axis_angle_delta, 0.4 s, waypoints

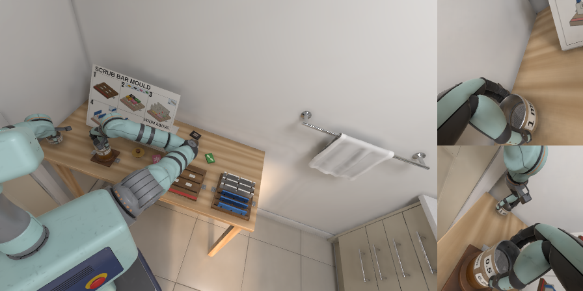R 451 -240 105, 1 0 -100, 94 35 1, 51, tips 13 7 105, 17 70 106, 3 71 105. L 638 -99 29, 0 0 -100, -100 3 0, 51, tips 13 -7 105, 18 -71 105, 3 -71 105. Base. Camera -186 -141 893, 36 -53 -77, -62 -75 23

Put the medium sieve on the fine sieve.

right position: 0.0 0.0 0.0; gripper: 6.2; thumb: 0.0 -0.5 0.0; index: 0.0 0.6 0.0; middle: 0.0 0.5 0.0
left position: 0.0 0.0 0.0; gripper: 3.6; thumb: 0.1 -1.9 -0.2; index: -0.1 1.4 -0.1; middle: 0.0 0.7 -0.1
base: 0.0 0.0 0.0
